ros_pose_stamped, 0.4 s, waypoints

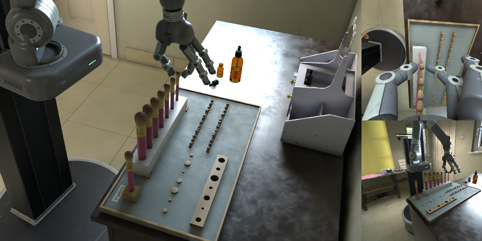R 376 240 173, 9 3 -100, 98 17 9, 21, tips 0 -22 175, 30 102 173, 0 22 178, -30 102 173. Base. Camera 893 -697 865, -36 68 -64, 87 49 3
pose: {position: {x: 0.3761, y: 0.2404, z: 0.1726}, orientation: {x: 0.643, y: 0.764, z: 0.040, w: 0.025}}
gripper: {position: 0.0205}
thumb: {thumb_x: 0.0000, thumb_y: -0.0222, thumb_z: 0.1752}
index: {index_x: 0.0303, index_y: 0.1021, index_z: 0.1725}
middle: {middle_x: 0.0000, middle_y: 0.0216, middle_z: 0.1779}
ring: {ring_x: -0.0303, ring_y: 0.1024, ring_z: 0.1726}
base: {forward: 0.0000, left: 0.0000, turn_left: 0.000}

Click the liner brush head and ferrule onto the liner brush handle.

pose: {position: {x: 0.3761, y: 0.2406, z: 0.1751}, orientation: {x: 0.643, y: 0.764, z: 0.040, w: 0.025}}
gripper: {position: 0.0303}
thumb: {thumb_x: 0.0000, thumb_y: -0.0286, thumb_z: 0.1758}
index: {index_x: 0.0303, index_y: 0.1238, index_z: 0.1575}
middle: {middle_x: 0.0000, middle_y: 0.0255, middle_z: 0.1779}
ring: {ring_x: -0.0303, ring_y: 0.1239, ring_z: 0.1576}
